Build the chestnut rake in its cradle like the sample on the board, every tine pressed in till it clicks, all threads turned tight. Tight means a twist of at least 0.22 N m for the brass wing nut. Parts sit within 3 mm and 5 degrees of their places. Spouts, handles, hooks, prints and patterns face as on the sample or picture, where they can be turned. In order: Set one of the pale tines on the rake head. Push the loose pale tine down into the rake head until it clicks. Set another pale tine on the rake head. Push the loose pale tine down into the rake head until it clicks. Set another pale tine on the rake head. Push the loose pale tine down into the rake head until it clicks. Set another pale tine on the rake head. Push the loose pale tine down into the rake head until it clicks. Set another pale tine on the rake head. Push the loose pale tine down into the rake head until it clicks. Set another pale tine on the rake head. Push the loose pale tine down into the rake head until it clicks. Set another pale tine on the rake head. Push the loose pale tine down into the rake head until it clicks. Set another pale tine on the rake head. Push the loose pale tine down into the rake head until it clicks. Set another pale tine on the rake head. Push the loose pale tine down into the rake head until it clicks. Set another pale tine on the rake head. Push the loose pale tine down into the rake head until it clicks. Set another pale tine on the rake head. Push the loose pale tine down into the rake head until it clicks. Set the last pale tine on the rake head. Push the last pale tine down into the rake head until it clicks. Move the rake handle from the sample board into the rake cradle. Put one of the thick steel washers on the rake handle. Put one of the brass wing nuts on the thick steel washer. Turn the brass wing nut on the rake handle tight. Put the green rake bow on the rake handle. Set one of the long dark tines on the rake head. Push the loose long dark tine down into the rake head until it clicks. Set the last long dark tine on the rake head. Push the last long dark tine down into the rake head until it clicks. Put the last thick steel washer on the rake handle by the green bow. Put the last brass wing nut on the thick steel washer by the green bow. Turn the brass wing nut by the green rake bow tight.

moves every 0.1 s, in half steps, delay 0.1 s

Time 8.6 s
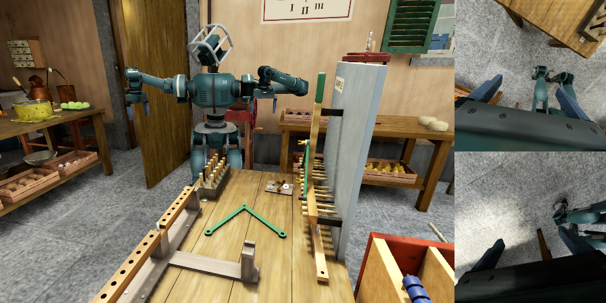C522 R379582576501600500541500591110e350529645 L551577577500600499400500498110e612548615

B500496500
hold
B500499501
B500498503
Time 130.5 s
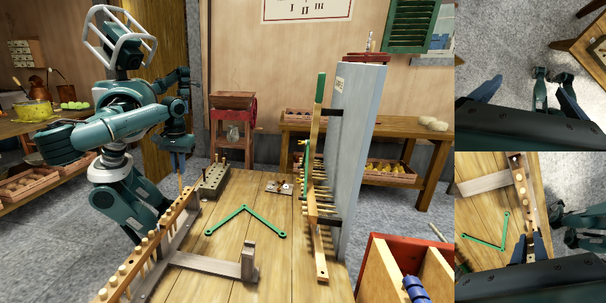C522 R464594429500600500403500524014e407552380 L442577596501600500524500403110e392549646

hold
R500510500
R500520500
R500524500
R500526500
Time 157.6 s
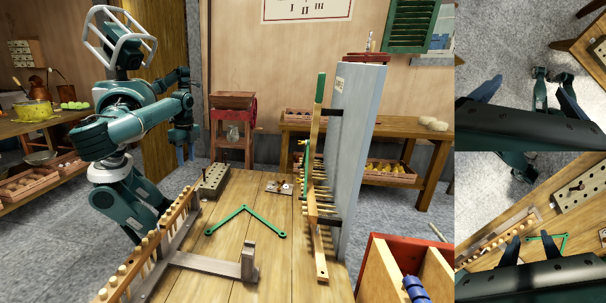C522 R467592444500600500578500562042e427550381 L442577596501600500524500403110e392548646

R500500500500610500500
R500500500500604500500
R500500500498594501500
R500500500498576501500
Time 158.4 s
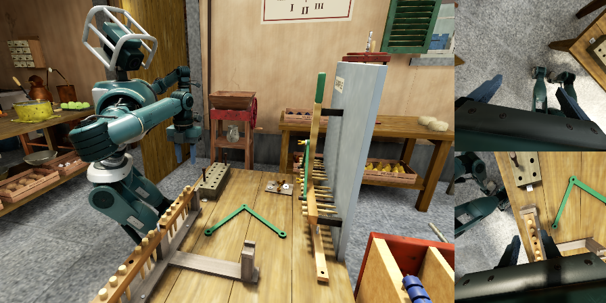C522 R467592444501600500597500476042e427550381 L442577596501600500524500403110e392548646

hold
B498495505
B495487513
B492479522
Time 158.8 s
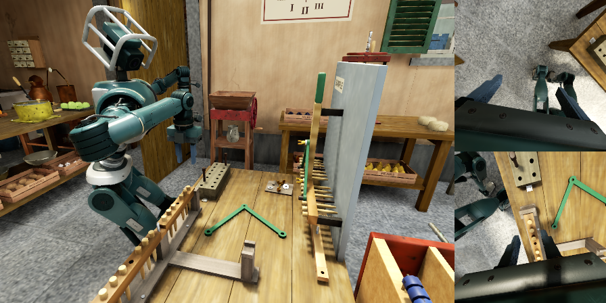C522 R468592443500600500597500477042e429550380 L440577595501600500526500403110e390548644

B491473528
B490470530
B490471529
B491475526
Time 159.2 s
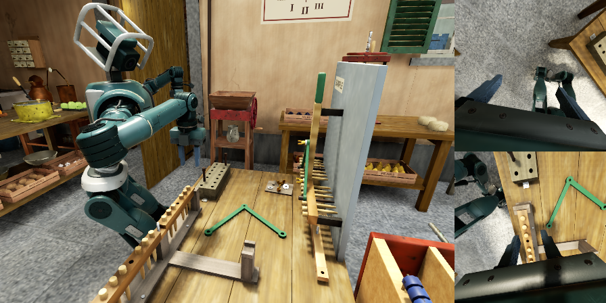C522 R473592438500600500599500486042e438550371 L432577586501600500534500406110e377548631

B493482520
B496490511
hold
hold
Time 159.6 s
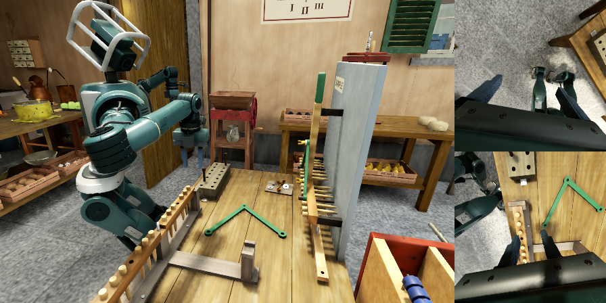C522 R475592435500600501599500490042e443550368 L428577582501600500537500407110e372548625

B500500501
B499498503
B498496504
B498495504
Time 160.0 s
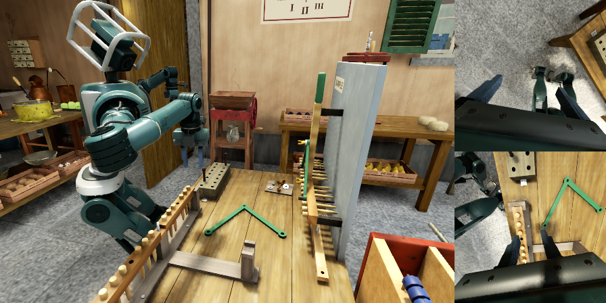C522 R475592435500600500600500490042e444550367 L428577582501600500538500407110e371548624

B498494505
B498494506
B498493507
B497493508
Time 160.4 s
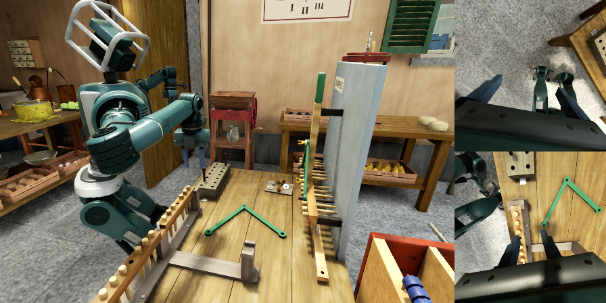C522 R476592434500600500600500492042e446550366 L426577580501600500539500408110e369548621

B497492509
B497491509
B497491509
B496491509
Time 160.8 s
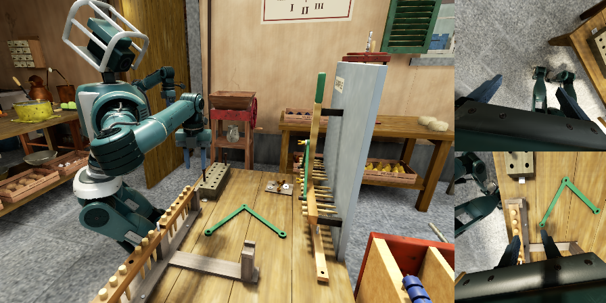C522 R478592433500600500600500495042e449550364 L424577577501600500542500409110e365548617

B496491510
B496490511
B496490511
B496489510
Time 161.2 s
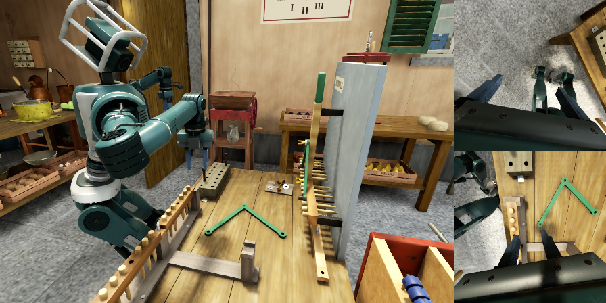C522 R479592431500600500600500498042e453550361 L421577574501600500545500411110e361548612

B496489510
B496490511
B497490511
B497490510
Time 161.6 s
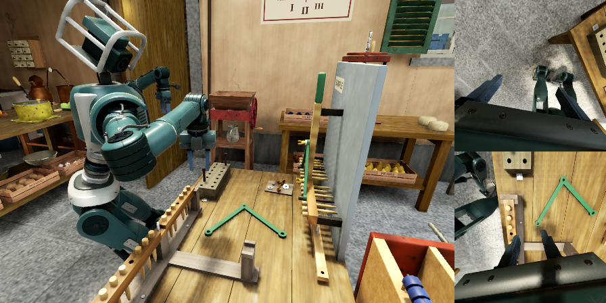C522 R481592429500600500600500501042e458550359 L419577570501600500548500412110e358548606

B496491510
B496491510
B497491509
B497492508
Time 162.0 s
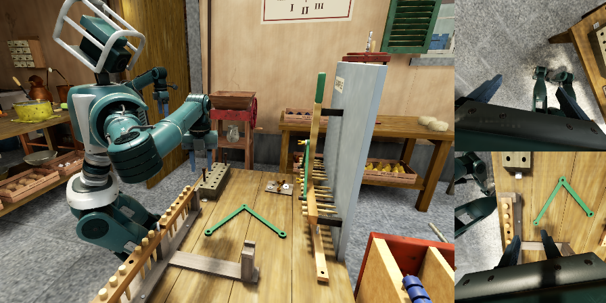C522 R483592428500600500600500504042e461550357 L416577567501600500550500413110e355548601

B497492508
B497493508
B498494507
B498495506
